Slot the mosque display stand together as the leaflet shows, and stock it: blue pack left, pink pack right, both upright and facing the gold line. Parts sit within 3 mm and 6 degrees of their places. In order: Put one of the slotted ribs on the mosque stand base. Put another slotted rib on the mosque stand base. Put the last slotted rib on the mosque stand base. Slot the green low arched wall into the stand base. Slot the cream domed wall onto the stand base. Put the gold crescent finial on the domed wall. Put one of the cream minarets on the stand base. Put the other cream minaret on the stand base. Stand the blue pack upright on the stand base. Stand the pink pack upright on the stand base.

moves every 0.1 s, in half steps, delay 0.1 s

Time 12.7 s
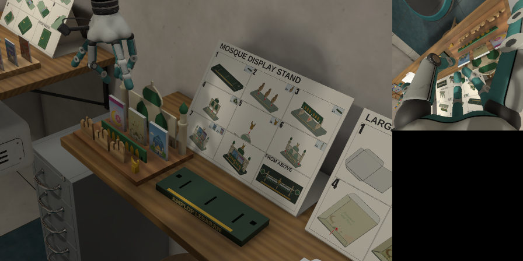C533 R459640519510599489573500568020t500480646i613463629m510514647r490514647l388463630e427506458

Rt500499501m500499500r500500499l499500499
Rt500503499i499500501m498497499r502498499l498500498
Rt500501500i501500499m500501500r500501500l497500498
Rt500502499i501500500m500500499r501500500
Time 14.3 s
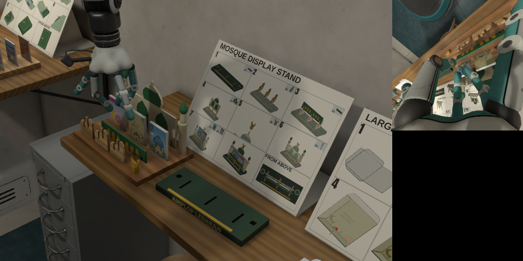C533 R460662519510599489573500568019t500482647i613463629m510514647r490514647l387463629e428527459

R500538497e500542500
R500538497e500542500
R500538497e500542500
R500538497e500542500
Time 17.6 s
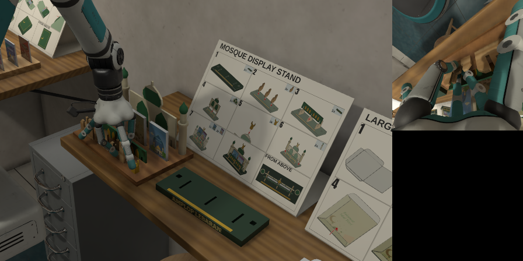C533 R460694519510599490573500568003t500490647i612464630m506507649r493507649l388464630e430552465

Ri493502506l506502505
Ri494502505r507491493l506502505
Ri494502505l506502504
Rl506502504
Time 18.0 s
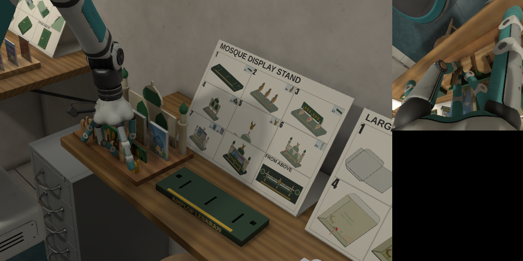C533 R460694519510599490573500568003t500491646i605466636m506507648r494507647l396466636e430552465

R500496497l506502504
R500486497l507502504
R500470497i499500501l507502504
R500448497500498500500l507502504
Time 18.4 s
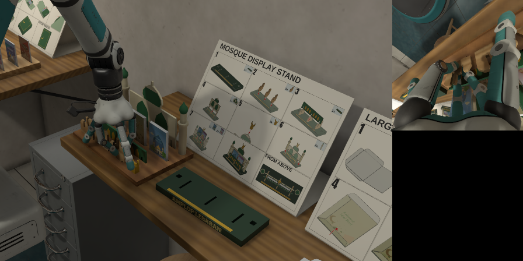C533 R460692519510599490573500568003t500491646i601467640m506507648r494507647l404469642e429551464

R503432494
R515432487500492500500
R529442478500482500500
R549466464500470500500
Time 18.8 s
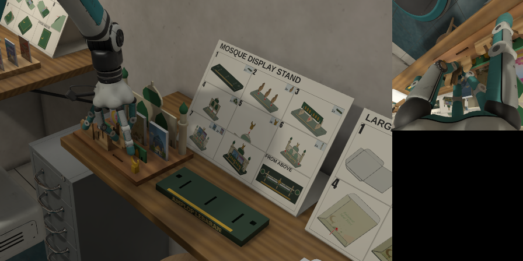C533 R461680518510599491571499570003t500491646i599468641m506507648r494507647l409470645e428545457

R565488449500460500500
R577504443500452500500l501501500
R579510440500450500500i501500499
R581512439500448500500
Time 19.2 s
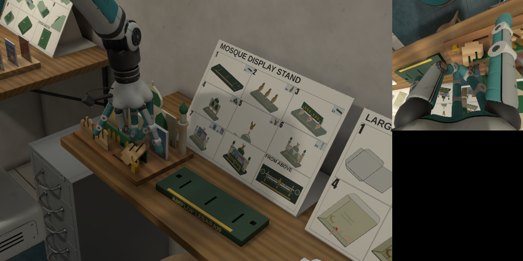C533 R474676509512599494548499588000t500494645i598468641m505504647r494505646l410471645e431542450

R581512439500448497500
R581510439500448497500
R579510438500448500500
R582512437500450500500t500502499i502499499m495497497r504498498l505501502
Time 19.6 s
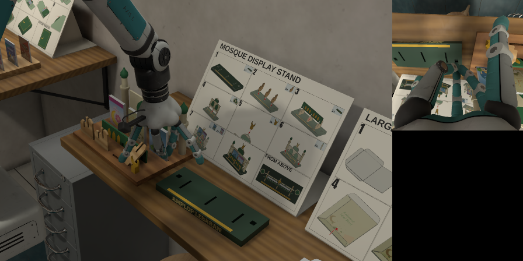C533 R495679494513599500505499600000t500494645i595469643m506504647r494505646l411472645e441542443

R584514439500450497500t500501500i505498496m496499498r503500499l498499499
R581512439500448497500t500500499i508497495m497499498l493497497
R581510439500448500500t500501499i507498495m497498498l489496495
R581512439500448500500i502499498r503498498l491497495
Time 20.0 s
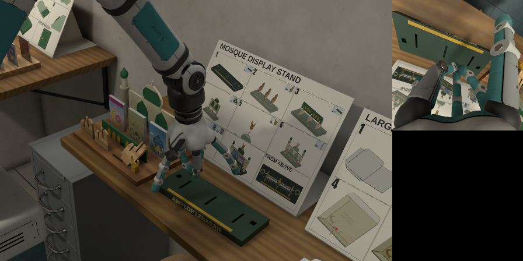C533 R511682483513599505472499596000t500493646i599468640m506505647r493506647l410471644e448544439

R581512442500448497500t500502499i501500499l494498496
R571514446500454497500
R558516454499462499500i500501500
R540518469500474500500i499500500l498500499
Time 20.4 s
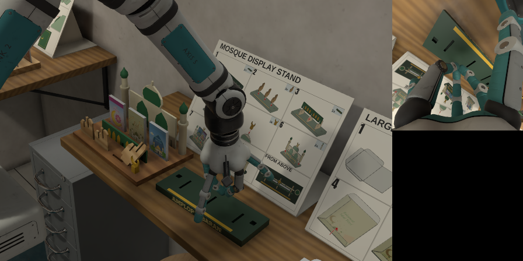C533 R530686469509599510436499577000t500493645i602467638m506505647r493505646l400467639e461551433

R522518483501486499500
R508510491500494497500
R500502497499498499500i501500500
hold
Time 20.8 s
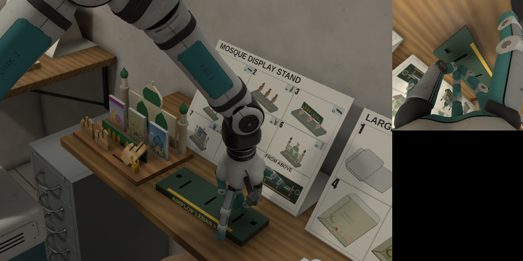C533 R534689466509599511428499570000t500493645i601467638m506505647r493505646l398467638e464553433

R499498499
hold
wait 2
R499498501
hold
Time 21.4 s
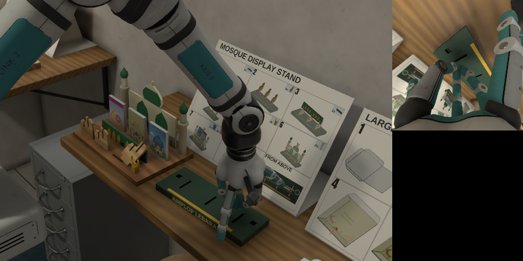C533 R534689466509599510428499570000t500493645i602467638m506505647r493505646l398467638e464553433

hold
hold
R487496505501506501500t500499500i501500499m499501499r500502499l499499499
R476494513500514503500t500484503i505498496m508513502r492514502l495498496
R458492526499526507500t500468502i510497492m517525501r481529503l491497492
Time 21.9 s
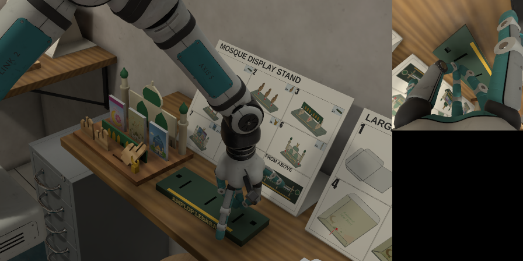C533 R533689467508599510430499571001t500492645i602467638m506505647r493506646l398467638e464553433

R440490537499536510500t500470501i510497492m518527501r482527501l490497492
R426488545500544511500t500479499m512518499r487518499
R418488551500550514500t500490499m508512499r494509498
R416488553502554516500m504506499
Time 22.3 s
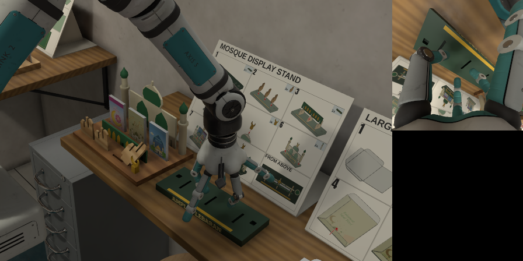C533 R521687475504600508450495587063t500460647i612464630m523530648r476532648l387464629e458549437

R415488551503554514500
R415488551506552514500r500501500
R415488551507552513500
R415488551509552514500
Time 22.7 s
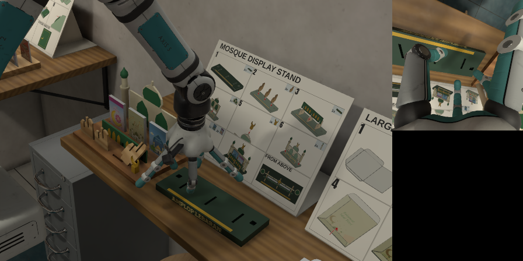C533 R502685487498600510490490599074t500455647i613464629m527536647r473536647l387463629e450546441

R416488553510554513500
R418488554512554511500
R419488555513554510500
R425488561513554510500
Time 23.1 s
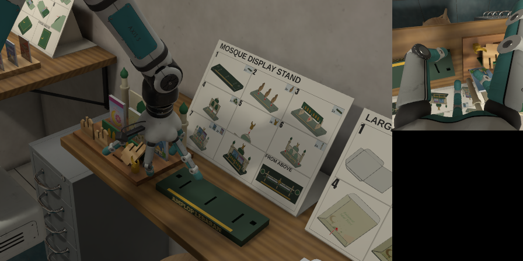C533 R481682501495598519536484592074t500455647i613464629m527536647r474536647l387463629e439541443

R436488566514552508500
R455492567514546505500
R473496563511538503500
R487506543507526501500
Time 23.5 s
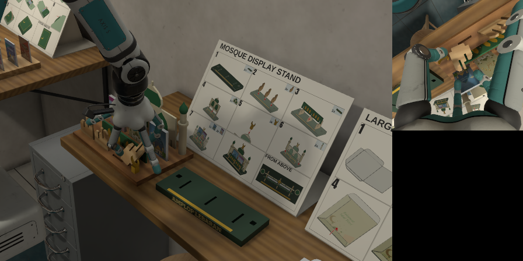C533 R469681516500596529568479570074t500455647i613464629m527536647r474536647l387463629e433541446

R493512521504514501500
R499508507
R500500500
hold
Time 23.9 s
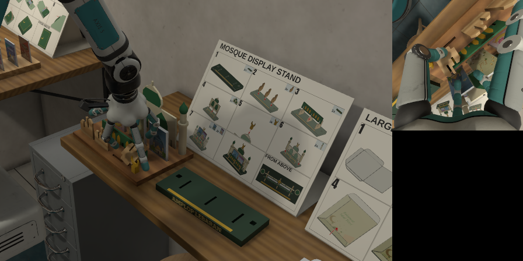C533 R467683521502595531574478563074t500455647i613464629m527536647r474536647l387463629e433542449

hold
hold
R500504497
R501510499
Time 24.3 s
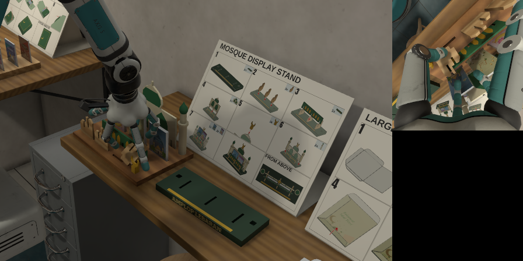C533 R467683521502595531574478563074t500455647i613464629m527536647r474536647l387463629e433542449

R501514499
R500516497
R500516497
R500516497
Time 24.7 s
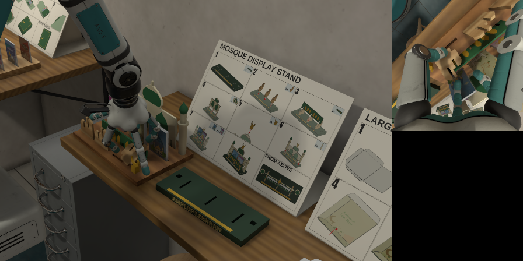C533 R468687521502595531574478563074t500455647i613464629m527536647r474536647l387463629e435544452

R500512497
R500508497
R498504496
R494504494
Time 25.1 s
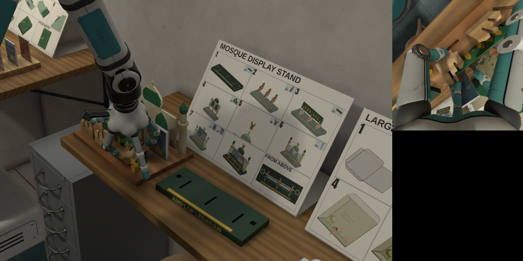C533 R467690521502595531574478563074t500455647i613464629m527536647r474536647l387463629e436545453

R494502494
R494502494
hold
hold
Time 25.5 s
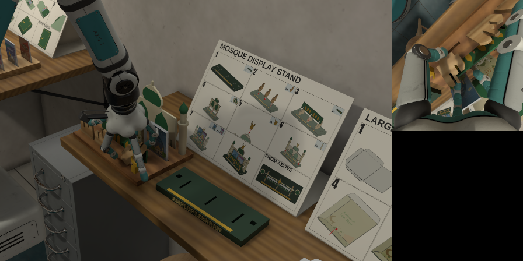C533 R466690520502595531574478563074t500455647i613464629m527536647r474536647l387463629e436545453

hold
R497496494
R496494493499500501500
R496492496497502500500
R497492497497502500500t500502500m499499500r501498500
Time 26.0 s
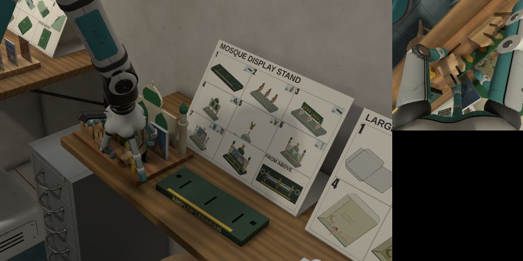C533 R466690520502595530575479563074t500455647i613464629m527536647r474537647l387463629e435545453

R498492496494502500500t500503499m498498499
R500492494493502502500t500507498i498500502m496496499r503495499l502501502
R497492494493502502500t500503500i500499500m498498500r502498500l501500500
R497492494494502500500t500503501m498497501r503496500l500500499
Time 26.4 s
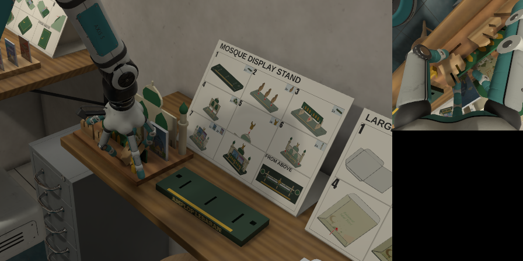C533 R465688519501597526576482563065t500461646i612463630m524533646r476533646l389464631e434544452

R497492494494502500500t500502501i501500499m498497501l499499499
R500492494492502500500t500501500m499499500r501499500
R500492494492502500500t500506499i499501501m497496499r503496499l502501502
R498494493493502502500t500503500i501500499m498497500r502498500l501500500
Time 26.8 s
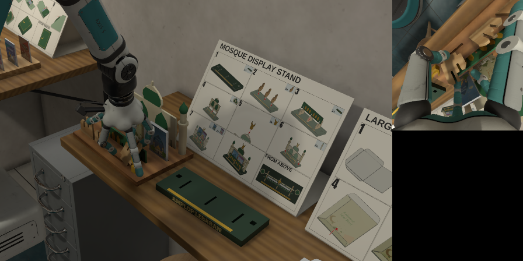C533 R465687518502598520577486563059t500463646i611464631m522531646r478531646l388463630e433544452

R497494494493502502500t500504500m497496500r503496500
R498494496492504500500t500504500m498496500l498499498
R500494494492504500500t500504500m497496500r502496500
R500494494493502502500t500504500m497496500r503496500
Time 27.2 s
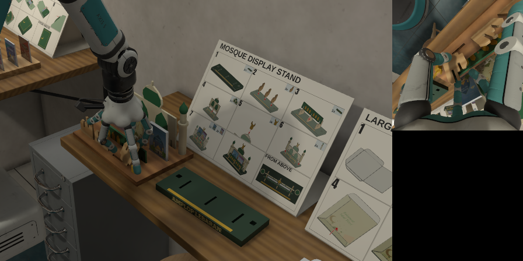C533 R465686517502599515578489562050t500468646i610464632m520527646r480527646l387463629e433544453

R498494493494502500500t500504500m497496500
R498496493494502500500t500504500m497496500r503496500
R500496494494502500500t500504500m497496500r503496500
R501496496494502500500t500504500m497496500r503496500
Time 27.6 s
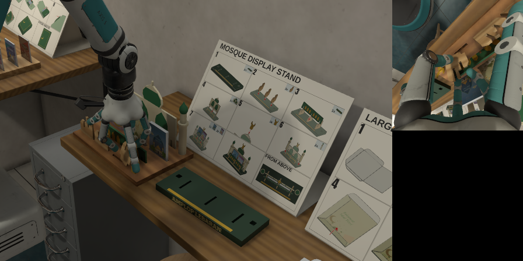C533 R464686516501600509579493561038t500473646i610464632m516522647r484522646l387463629e432544453

R501496496496500502500t500504500m497496500r503496500
R501498496496500502500t500504500m497496500r503496500
R503498494496502502500t500504500m497496500r503496500
R501498496497502500500t500504500m497496500r503496500
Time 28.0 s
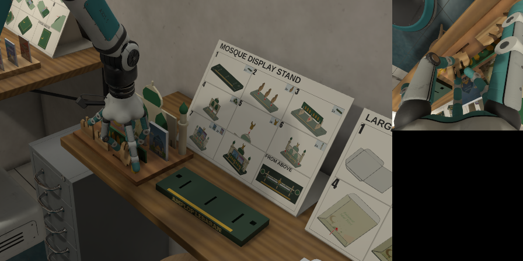C533 R465685516501600506580496560028t500478646i610464631m513518647r487518647l387463629e433545454

Rt500501499m499499499r501499499
R500498497t500505498i501500499m497496498r503496498l503501503
Rt500502500i502499498m499499500r501498500l500500501
Rt500502499i502499498m498498499r501498499l501501501
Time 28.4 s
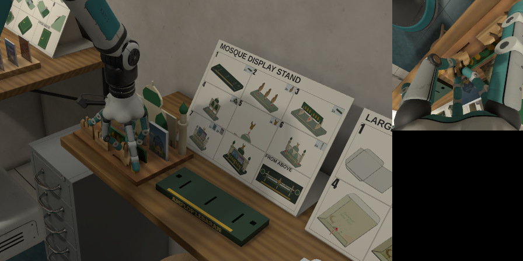C533 R465685515501600505580496560018t500483645i610464632m510514646r490514646l388463630e433545454

Rt500505498i499500500m497495498r503496498l504502504
R500498497500502500500t500499501i502499498m501501501r500500501l499500499
R500498497497512500500t500499500m500499500r500500501l497499497
R499498499496520502500t500503499i501500499m498497499r502497499l499500499
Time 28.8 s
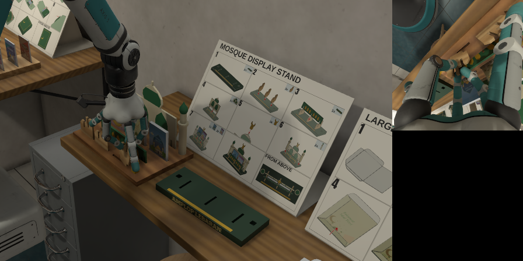C533 R465685515501600504582497557016t500483645i610464632m509513646r490513646l390464632e433545454

R499500499494522503500t500499502i503499497m501502501r499501501l496499496
R498502496493518502500t500498502l496499496
R498506496496510502500l496498496
R498510496500502500500
